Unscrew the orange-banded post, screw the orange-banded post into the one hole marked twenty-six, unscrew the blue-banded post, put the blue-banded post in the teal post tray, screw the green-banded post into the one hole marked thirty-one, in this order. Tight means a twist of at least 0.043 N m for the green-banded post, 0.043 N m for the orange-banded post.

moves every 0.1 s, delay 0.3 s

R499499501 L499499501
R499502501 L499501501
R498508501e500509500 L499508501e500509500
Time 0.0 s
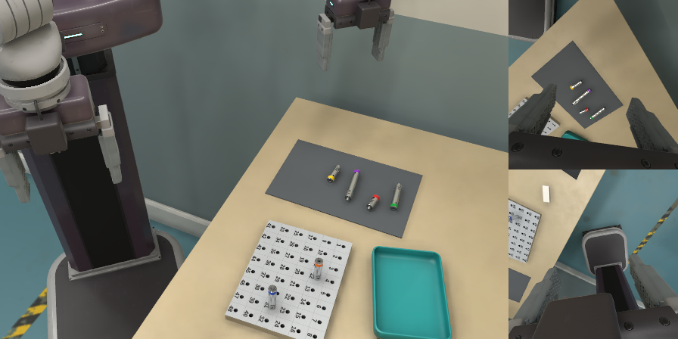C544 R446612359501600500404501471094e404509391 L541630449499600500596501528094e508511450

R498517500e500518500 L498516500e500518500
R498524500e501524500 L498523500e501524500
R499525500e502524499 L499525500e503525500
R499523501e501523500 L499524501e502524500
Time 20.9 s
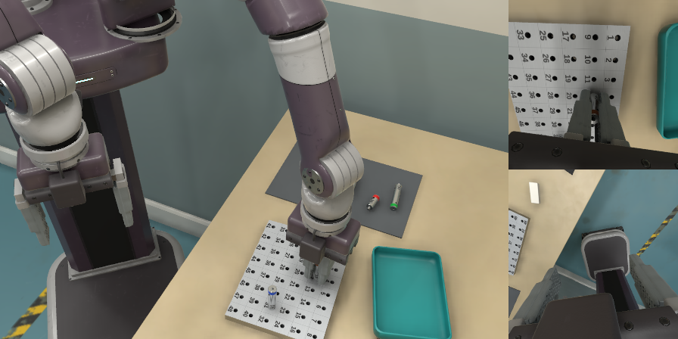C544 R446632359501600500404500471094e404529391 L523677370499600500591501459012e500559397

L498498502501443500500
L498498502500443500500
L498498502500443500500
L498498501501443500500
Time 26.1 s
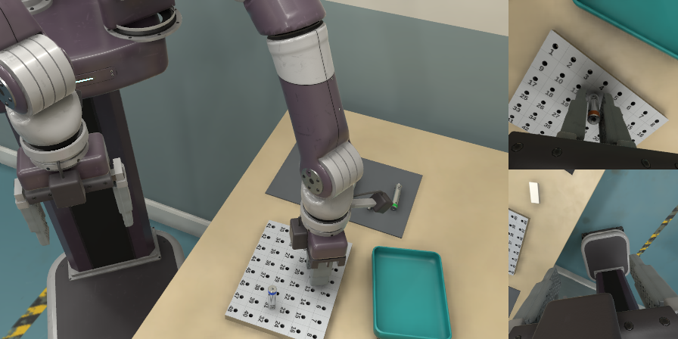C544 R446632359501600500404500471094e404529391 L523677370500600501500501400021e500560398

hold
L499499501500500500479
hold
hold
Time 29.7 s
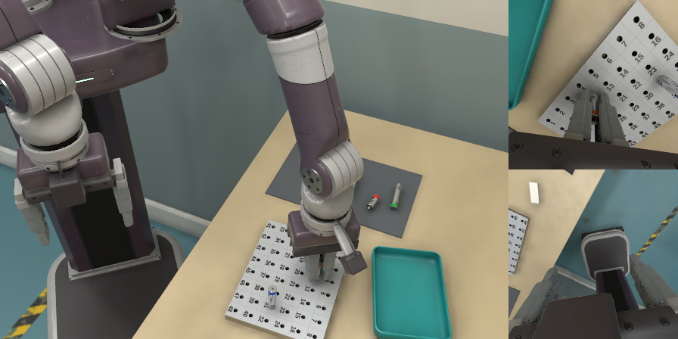C544 R446632359501600500404500471094e404529391 L523677370499600501402500478012e499559398

hold
hold
L498498500500501500510
hold
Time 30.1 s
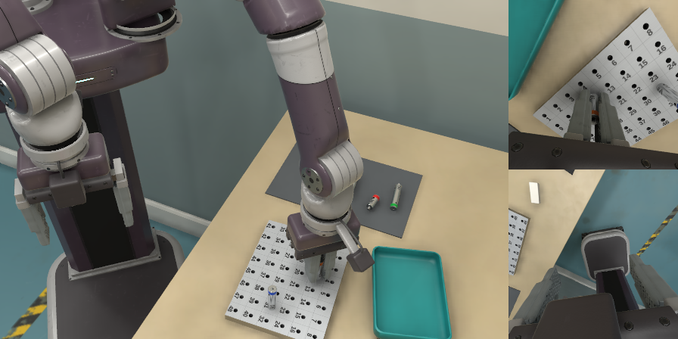C544 R446632359501600500404500471094e404529391 L523677370500600501404500473012e499559398

hold
hold
L500499501500504500500
L500499501500523500500
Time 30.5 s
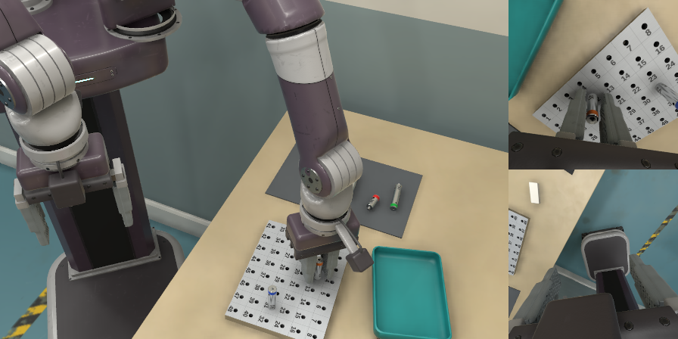C544 R446632359501600500404501471094e404529391 L523676370500600501404500473022e499559398

L499499501500544500500
L499499500500555500500
L499499500500557500500
L499499501500557500500
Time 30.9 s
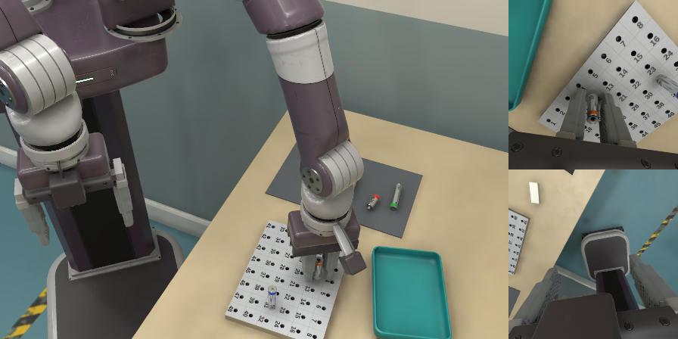C544 R446632359501600500404500471094e404529391 L523676370499600501400499495022e499559398

L499499501500557500500
L499499501500558501500
L499499500500558501500
L499499501500557500500
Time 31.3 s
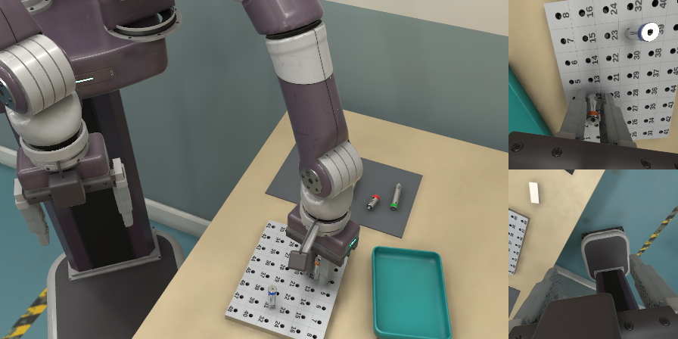C544 R446632359501600500404500471094e404529391 L523677370500600501428499570022e499560398

L499498501499557500500
L498498501500557500500
L499499500500557500500
L499499500500557500500
